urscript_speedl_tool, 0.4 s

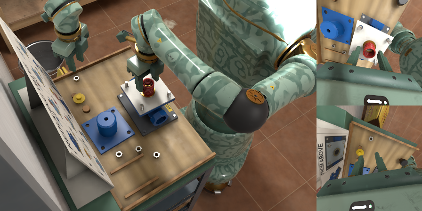R -215 760 627, -2 100 2, 40 -1 91, 33. L 2 746 551, 0 100 0, 75 0 66, 50. Base. Camera 898, 4 84 53, 100 -4 0

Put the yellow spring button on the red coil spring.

speedl(in_tool([-0.044, -0.092, 0.125, 0.00, 0.50, 0.01]), a=5) # right
rq_move(179) # right
speedl(in_tool([-0.113, -0.059, -0.050, -0.01, -0.02, -0.03]), a=5) # left
rq_move(193) # left
set_base([0.000, 0.000, 0.000])
